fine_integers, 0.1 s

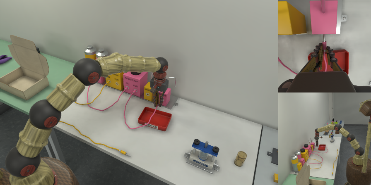R 728 -285 67, 7 1 -100, 3 -100 0, 12. Base. Camera -202 -669 954, 68 38 -63, 48 -88 0
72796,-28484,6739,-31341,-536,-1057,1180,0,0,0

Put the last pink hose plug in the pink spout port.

73989,-28459,6835,-31350,-503,-1105,0,4,1,1
